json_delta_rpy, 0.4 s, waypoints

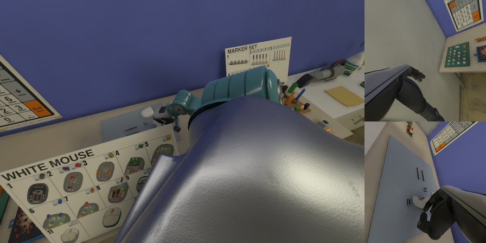R 313 -445 857, -1 -21 -98, 100 2 -2, 0, tips 18 36 106, 19 55 108, 6 43 74. L 400 459 1194, 0 0 -100, -100 0 0, 96, tips 15 12 123, 21 -106 124, 4 -106 125. Base. Head -69 51. Camera 78 -71 1409, 23 -59 -78, -93 -36 0

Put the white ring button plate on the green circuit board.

{"right": {"position": {"x": 13.6, "y": -0.1, "z": 12.4}, "rotation": {"roll": 3.3, "pitch": -3.6, "yaw": 11.9}, "grip": 0.30, "thumb": {"thumb_x": -2.4, "thumb_y": -19.3, "thumb_z": 1.5}, "index": {"index_x": -2.8, "index_y": 21.6, "index_z": 0.1}, "middle": {"middle_x": -0.1, "middle_y": 0.0, "middle_z": 0.4}}, "left": {"position": {"x": 0.3, "y": 0.3, "z": -0.5}, "rotation": {"roll": 0.0, "pitch": -0.1, "yaw": 0.0}}, "base": {"forward": 0.3, "left": 0.0, "turn_left": 0.0}}
